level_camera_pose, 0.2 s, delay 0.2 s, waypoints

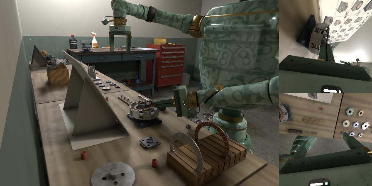R -102 81 976, -1 100 0, -78 -1 63, 110. L 76 264 673, -95 23 22, -22 -97 5, 2. Base. Camera 342, 1 31 95, 100 -2 0
R475520494499600500422499563110 L519566418405523522478403505002 B500500500

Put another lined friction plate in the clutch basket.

R474520494499600500422499562110 L519566418405523522478403505016 B500499500
